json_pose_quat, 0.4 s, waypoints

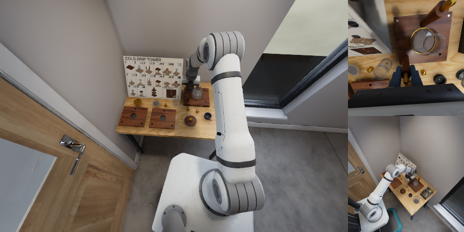R 632 240 135, 0 0 -100, 20 -98 0, 21. Camera -11 169 844, 50 14 -86, 27 -96 0
{"arm": {"position": [0.632, 0.240, 0.135], "rotation": [0.000, 0.995, 0.098, 0.001], "gripper": 0.021}}

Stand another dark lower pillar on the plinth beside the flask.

{"arm": {"position": [0.632, 0.240, 0.131], "gripper": 0.016}}
